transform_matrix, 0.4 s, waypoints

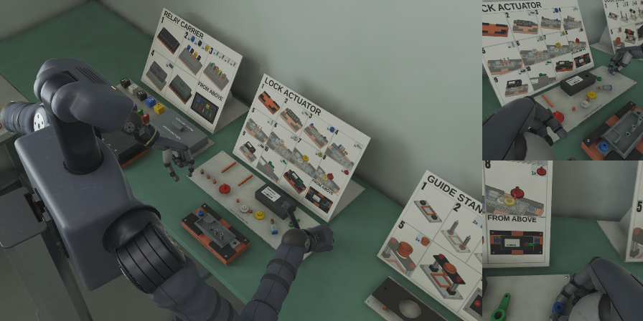R 592 -132 23, 14 44 -89, 96 -27 1, 5, tips 15 32 125, 16 60 126, 7 44 74, -10 40 66, -21 39 59. L 365 219 123, -10 -58 -81, -98 18 0, 14, tips 15 -26 125, 16 -67 125, 6 -44 74, -10 -40 66, -22 -39 60. Camera -113 -804 1388, 38 56 -73, 82 -57 -1
right matrix: 0.236 0.962 0.135 0.592 0.858 -0.272 0.435 -0.132 0.456 0.013 -0.890 0.023; gripper: 0.005; thumb: 0.015 0.032 0.125; index: 0.016 0.060 0.126; middle: 0.007 0.044 0.074; ring: -0.010 0.040 0.066; little: -0.021 0.039 0.059
left matrix: -0.141 -0.984 -0.104 0.365 -0.796 0.175 -0.579 0.219 0.588 0.001 -0.809 0.123; gripper: 0.014; thumb: 0.015 -0.026 0.125; index: 0.016 -0.067 0.125; middle: 0.006 -0.044 0.074; ring: -0.010 -0.040 0.066; little: -0.022 -0.039 0.060

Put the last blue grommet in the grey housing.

right matrix: 0.236 0.962 0.135 0.587 0.858 -0.272 0.435 -0.129 0.455 0.013 -0.890 0.042; gripper: 0.000; thumb: 0.017 0.045 0.121; index: 0.018 0.048 0.122; middle: 0.007 0.044 0.069; ring: -0.010 0.040 0.062; little: -0.020 0.039 0.055
left thumb: 0.015 -0.026 0.124; index: 0.015 -0.067 0.125
